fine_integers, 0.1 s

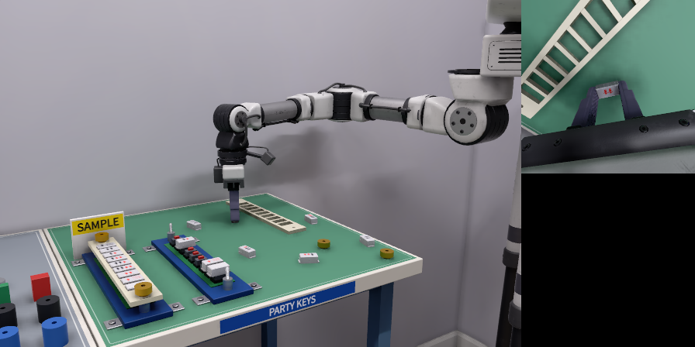R 743 189 838, -2 1 -100, -46 89 2, 32. Base. Camera 239 1177 1186, 39 -89 -22, -92 -40 -1
74316,18850,83848,7362,-30322,-237,3193,0,0,0

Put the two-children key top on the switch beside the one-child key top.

74301,18990,85649,7097,-30387,-240,2457,1,-18,1
